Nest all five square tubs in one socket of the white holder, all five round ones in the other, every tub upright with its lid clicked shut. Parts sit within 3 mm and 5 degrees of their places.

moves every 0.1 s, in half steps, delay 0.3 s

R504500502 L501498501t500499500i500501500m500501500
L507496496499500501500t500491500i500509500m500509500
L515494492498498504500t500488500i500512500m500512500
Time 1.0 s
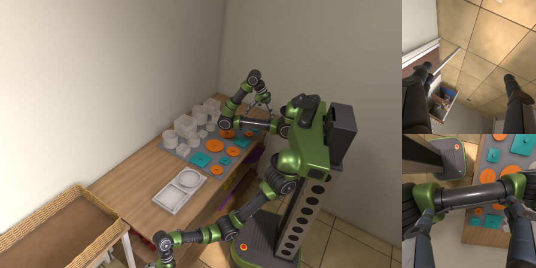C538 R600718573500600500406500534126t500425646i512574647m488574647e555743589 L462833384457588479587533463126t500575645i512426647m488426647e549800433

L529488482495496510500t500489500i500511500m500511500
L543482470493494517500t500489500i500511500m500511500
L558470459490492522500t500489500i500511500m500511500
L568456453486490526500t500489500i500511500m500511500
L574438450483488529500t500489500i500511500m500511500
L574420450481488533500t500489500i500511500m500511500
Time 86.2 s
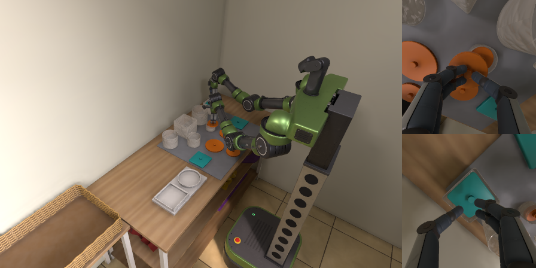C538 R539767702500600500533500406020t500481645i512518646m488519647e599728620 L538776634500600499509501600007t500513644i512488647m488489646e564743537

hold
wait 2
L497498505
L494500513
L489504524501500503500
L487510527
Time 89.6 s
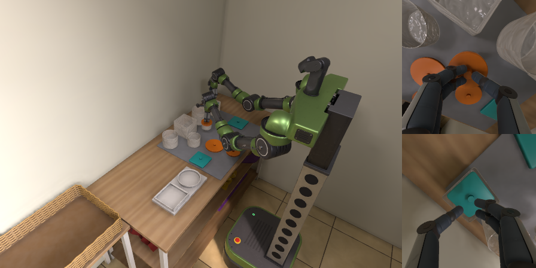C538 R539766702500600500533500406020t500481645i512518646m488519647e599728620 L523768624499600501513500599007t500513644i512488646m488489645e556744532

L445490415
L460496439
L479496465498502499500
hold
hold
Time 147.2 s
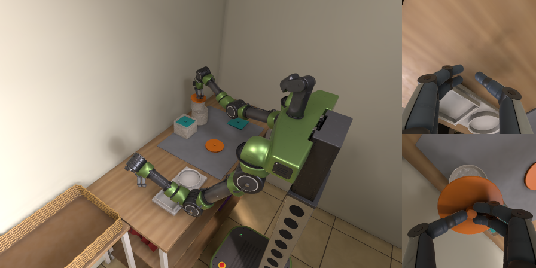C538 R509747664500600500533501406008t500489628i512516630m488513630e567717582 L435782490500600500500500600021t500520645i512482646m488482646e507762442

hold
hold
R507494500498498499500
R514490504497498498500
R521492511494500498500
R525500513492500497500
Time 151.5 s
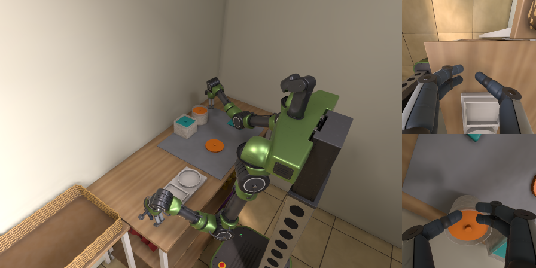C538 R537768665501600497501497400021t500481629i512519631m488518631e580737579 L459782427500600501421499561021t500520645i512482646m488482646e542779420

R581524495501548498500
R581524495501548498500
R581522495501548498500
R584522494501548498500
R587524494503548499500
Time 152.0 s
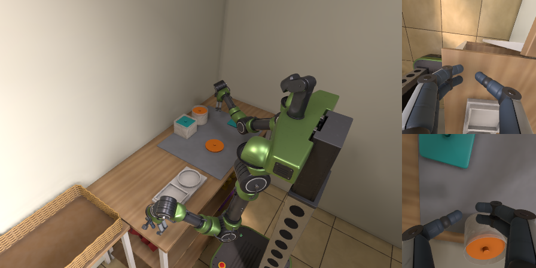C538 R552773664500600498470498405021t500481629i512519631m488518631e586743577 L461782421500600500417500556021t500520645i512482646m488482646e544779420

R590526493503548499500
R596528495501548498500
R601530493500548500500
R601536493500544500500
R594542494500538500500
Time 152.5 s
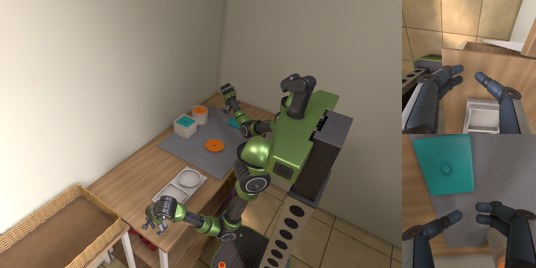C538 R570778663500600499439499421021t500481629i512519631m488518631e593749575 L461782420500600500417500556021t500520645i512482646m488482646e544779420

R574548495501528498500
R551554494501518498500
R528550497
R514538497
R506524499
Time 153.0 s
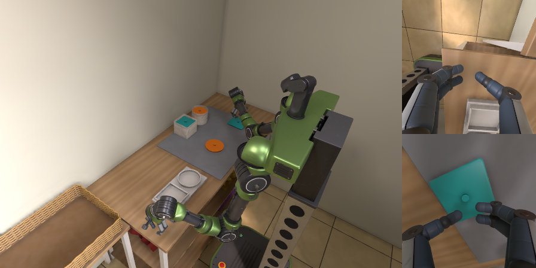C538 R589787662500600499420499441021t500481629i512519631m488518631e601753574 L461782421500600500417500556021t500520645i512482646m488482646e544779420

hold
hold
hold
hold
hold
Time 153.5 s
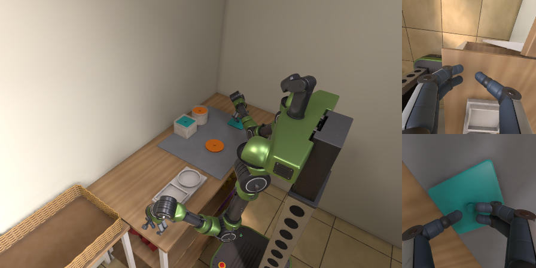C538 R591794662500600500418500443021t500481629i512519631m488518631e603756572 L461782421500600500417500556021t500520645i512482646m488482646e544779420

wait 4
R500498500 L499500497
hold
L498500496
L499500497
hold
hold
R499500497
R498504499
R498512499
R498518499502500501500
R499524497
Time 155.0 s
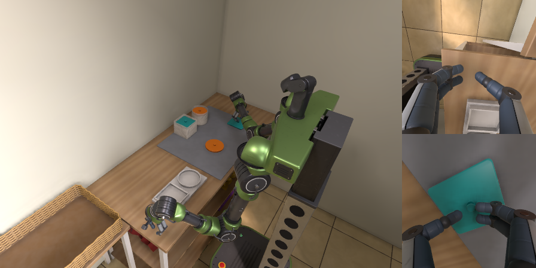C538 R591794662500600500418500443021t500481629i512519631m488518631e603755572 L461783420500600500417500556021t500520645i512482646m488482646e544779419

R499526497
R499522497
R501516498
hold
hold
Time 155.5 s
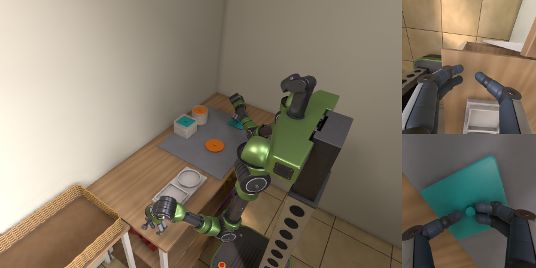C538 R590799663500600500418500443021t500481629i512519631m488518631e603756571 L461783420500600500417500556021t500520645i512482646m488482646e544779420

Rt500499501 L501500498
Rt500503501i500496500m500496500
Rt500504501i500495500m500495500
Ri500495500m500495500
Rt500504501i500495500m500495500
Rt500504501i500500499m500495500
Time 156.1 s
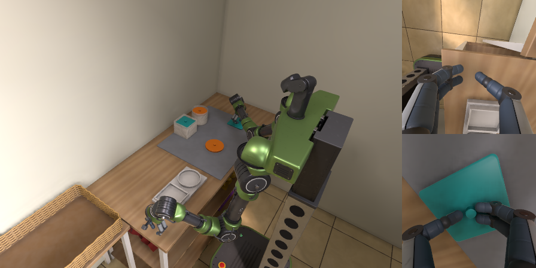C538 R591799663500600501418500443016t500483629i512516631m488516631e603756571 L461783420500600500417500556021t500520645i512482646m488482646e544779420

Rt500504501i500501500m500499500
hold
Rt500501499i500496499m500497498
R500506496t500503497i500494498m500494497
Rt500505496i500492497m500493496
Rm500494497
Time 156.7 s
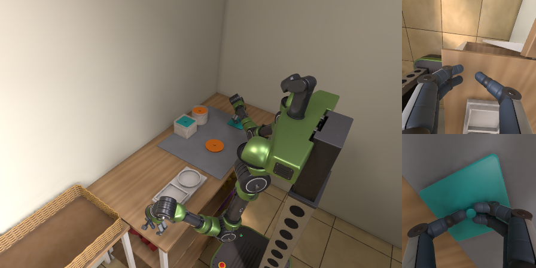C538 R591799663500600501418500443010t500487630i512516631m488513632e603756571 L461783420500600500417500556021t500520645i512482646m488482646e544779420

hold
Ri500494498
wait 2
R501500498
R499496497
R494486494
R485472490500496500500
R466456483500490500500
R442442475500482500500
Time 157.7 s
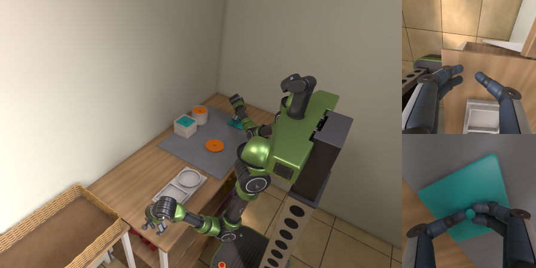C538 R590799662500600500418500443008t500487628i512514631m488511631e603756571 L461783420500600500417500556021t500520645i512482646m488482646e544779419

R417434466500472500500
R400430460500464500500
R393428456500458500500
R393430456500456500500
R396432458500454500500
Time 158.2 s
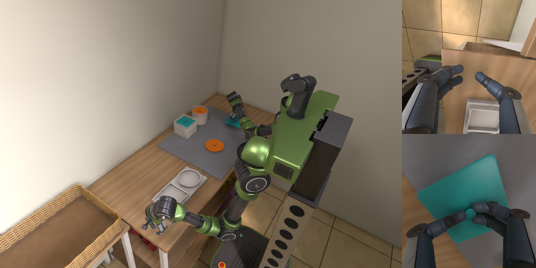C538 R580789658500600500425500434008t500487628i512514631m488511631e598756569 L461783420500600500417500556021t500520645i512482646m488482646e544779420

R401436458500452500500
R404442460500452500500
R408448463500452500500
R409458464499452502500
R412468463499452502500
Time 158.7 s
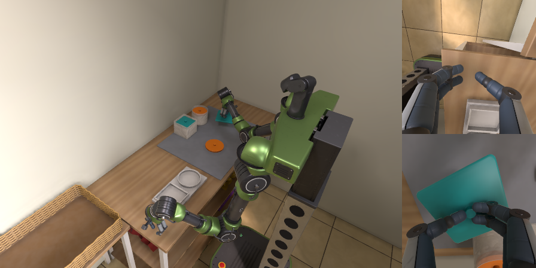C538 R558776650500600500451500413008t500487628i512514631m488511631e589755566 L461783420500600500417500556021t500520645i512482646m488482646e544779420

R414478464499452502500
R414486464500452500500
R414492464500452500500
R413494466500452500500t500504498i500494496
R411494465501452503500
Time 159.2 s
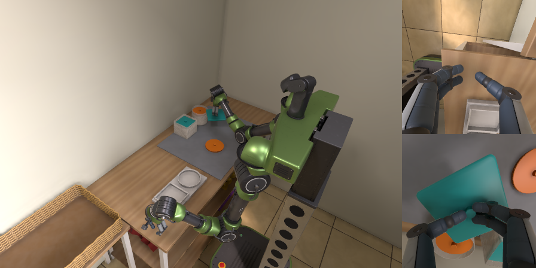C538 R541769643500600500480500402008t500487628i512514631m488511631e583753565 L461783420500600500417500556021t500520645i512482646m488482646e544779420

R408494463501452503500
R404492460501452503500
R399492457499452502500
R393492456500452500500
R389492455500454500500
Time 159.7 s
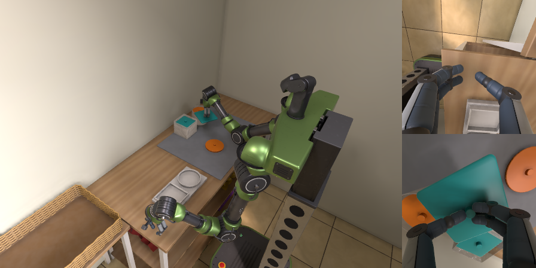C538 R522768636500600500514500401008t500487628i512514631m488511631e576751562 L461783420500600500417500556021t500520645i512482646m488482646e544779419

R390492456501458503500
R400492460501464503500
R423494468501474503500
R448494477499484502500
R473496487500492500500
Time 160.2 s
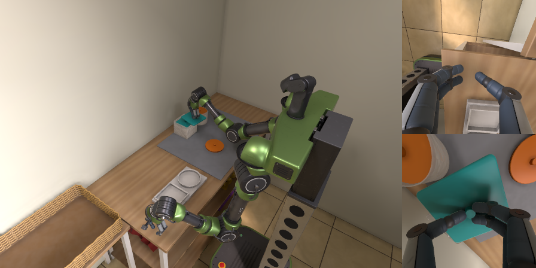C538 R497766627500600500549499413008t500487628i512514631m488511631e565743560 L461783420500600500417500556021t500520645i512482646m488482646e544779420

hold
R498498496501498503500
R501498498
hold
R503500499500500500500
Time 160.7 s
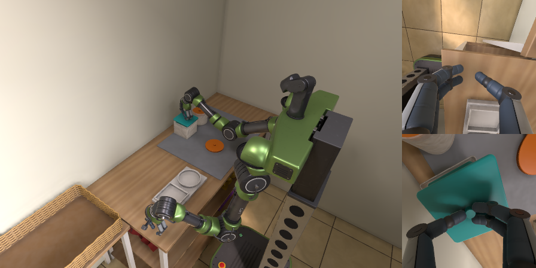C538 R488766623501600500557499418008t500487628i512514631m488511631e562740559 L461783420500600500417500556021t500520645i512482646m488482646e544779419

hold
hold
R503498499
hold
hold
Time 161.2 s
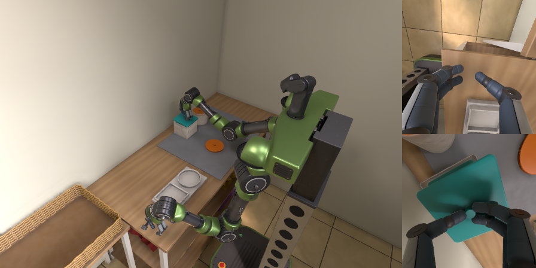C538 R488766623500600500557500418008t500487628i512514631m488511631e562741559 L461783420500600500417500556021t500520645i512482646m488482646e544779419

hold
hold
R504498500
hold
Rt500504499i500493495
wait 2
R502500508498500499500
R500502519497500498500
R499508528495500497500
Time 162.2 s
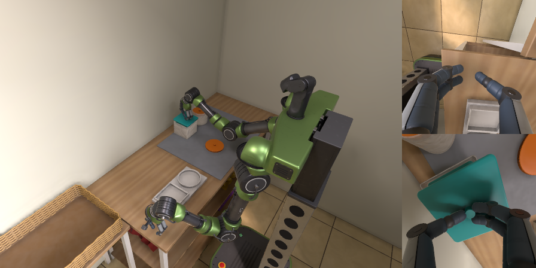C538 R488766623500600500557500418008t500487628i512513631m488511631e562741559 L461783420500600500417500556021t500520645i512482646m488482646e544779419

R498516532495502497500
R501524524
R500528514498500499500
R502530504
R502530501
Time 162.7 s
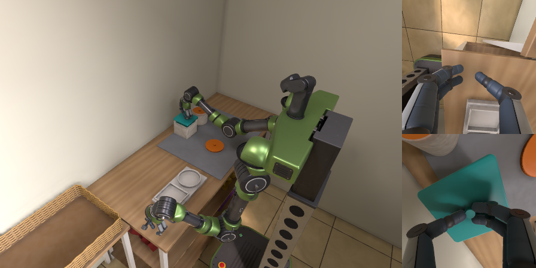C538 R488768628502600497557496418008t500487628i512513631m488511631e561737562 L461783420500600500417500556021t500520645i512482646m488482646e544779419

R503532499
R503532499
R503526499
R503528499
R503528499
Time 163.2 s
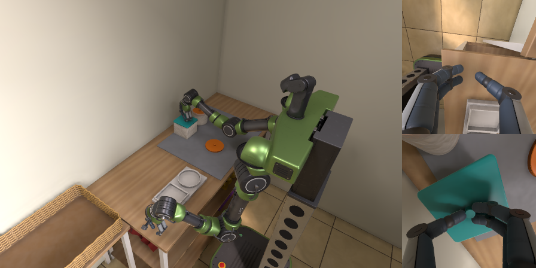C538 R488774629502600496557496418008t500487628i512514630m488511631e561737562 L461783420500600500417500556021t500520645i512482646m488482646e544779419

Rt500505498i500494498
hold
hold
R506522499t500506498m500494498
R506516499i500493498
R506506499
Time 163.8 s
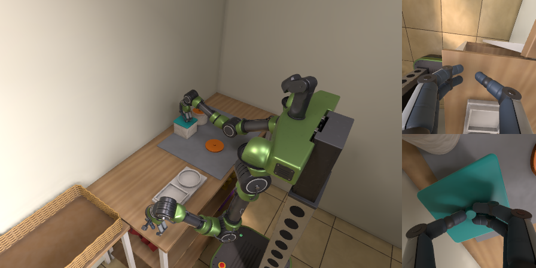C538 R487775629501600497557497418008t500488627i512515630m488512630e562737562 L461783420500600500417500556021t500520645i512482646m488482646e544779420

R504494498
R504476493
R504460483
R500448462
R496446438i500493496m500494496
R494456409
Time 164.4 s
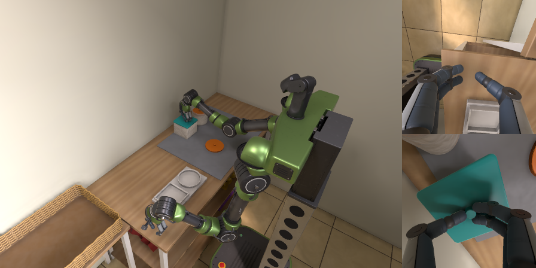C538 R488774629502600496557495418008t500488628i512514631m488511631e561737562 L461783420500600500417500556021t500520645i512482646m488482646e544779419

R490468385
R489478368500500500500
R489484358
R489484353
R490484352500500500500
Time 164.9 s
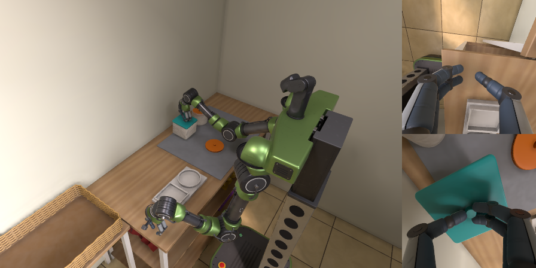C538 R486765613502600497557496418007t500488628i512514631m488511631e561744553 L461783420500600500417500556021t500520645i512482646m488482646e544779419

R488484350
R487486352500500500500
R487486352
R489486353
R489488353500500500500
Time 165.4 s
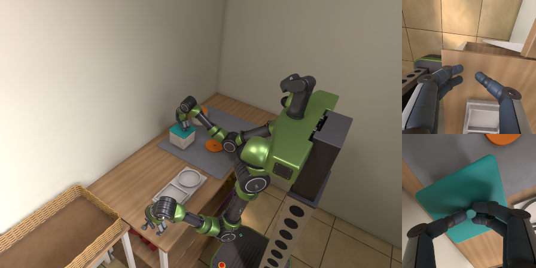C538 R484763586501600497557497418007t500488628i512514631m488511631e560751541 L461783420500600500417500556021t500520645i512482646m488482646e544779419

R489488353
R489490353502500501500
R489492353
R491496354
R491496354
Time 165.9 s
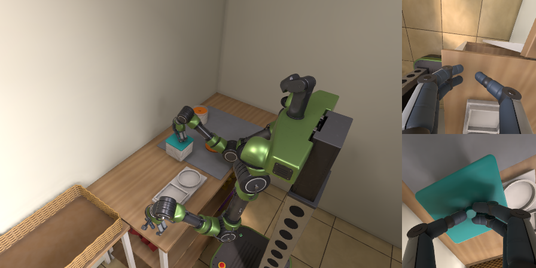C538 R481761555501600498557498418008t500488628i512514631m488511631e559754526 L461783420500600500417500556021t500520645i512482646m488482646e544779419

R491496354
R489496353500500500500
R489496353
R490498352
R491496354
